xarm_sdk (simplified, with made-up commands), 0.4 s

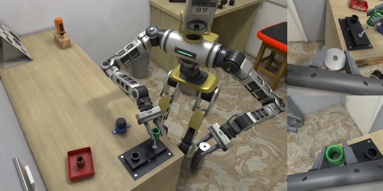R 478 79 139, 38 72 -58, 88 -47 0, 37. L 422 268 125, 63 -51 -58, -63 -78 0, 42. Base. Camera 1056 386 961, -62 -41 -67, -56 83 1
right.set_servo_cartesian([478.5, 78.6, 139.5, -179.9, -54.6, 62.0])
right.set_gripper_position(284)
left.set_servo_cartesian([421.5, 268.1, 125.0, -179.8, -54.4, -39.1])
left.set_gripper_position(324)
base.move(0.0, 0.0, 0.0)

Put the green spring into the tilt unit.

right.set_servo_cartesian([479.2, 78.4, 133.0, -180.0, -54.4, 62.2])
right.set_gripper_position(206)
left.set_servo_cartesian([421.5, 268.2, 125.2, -179.7, -54.4, -39.1])
left.set_gripper_position(247)
